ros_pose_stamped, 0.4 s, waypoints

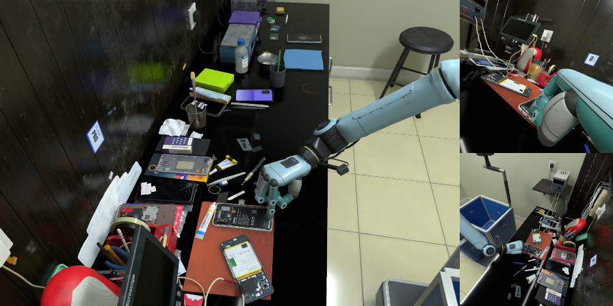R 138 726 27, -48 25 -84, -45 76 48, 0, tips 25 52 96, 21 55 148, 7 52 89, -12 48 79, -27 46 71. Camera -438 687 801, 70 17 -69, 20 -98 -4
pose: {position: {x: 0.1377, y: 0.7261, z: 0.0274}, orientation: {x: 0.288, y: -0.915, z: -0.198, w: 0.203}}
gripper: {position: 0.0000}
thumb: {thumb_x: 0.0247, thumb_y: 0.0522, thumb_z: 0.0955}
index: {index_x: 0.0209, index_y: 0.0549, index_z: 0.1475}
middle: {middle_x: 0.0074, middle_y: 0.0517, middle_z: 0.0886}
ring: {ring_x: -0.0117, ring_y: 0.0480, ring_z: 0.0788}
little: {little_x: -0.0266, little_y: 0.0457, little_z: 0.0709}

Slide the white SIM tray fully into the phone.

pose: {position: {x: 0.1485, y: 0.7402, z: 0.0397}, orientation: {x: 0.378, y: -0.882, z: -0.213, w: 0.182}}
thumb: {thumb_x: 0.0251, thumb_y: 0.0529, thumb_z: 0.0959}
index: {index_x: 0.0201, index_y: 0.0571, index_z: 0.1479}
middle: {middle_x: 0.0074, middle_y: 0.0517, middle_z: 0.0885}
ring: {ring_x: -0.0118, ring_y: 0.0480, ring_z: 0.0785}
little: {little_x: -0.0265, little_y: 0.0457, little_z: 0.0708}
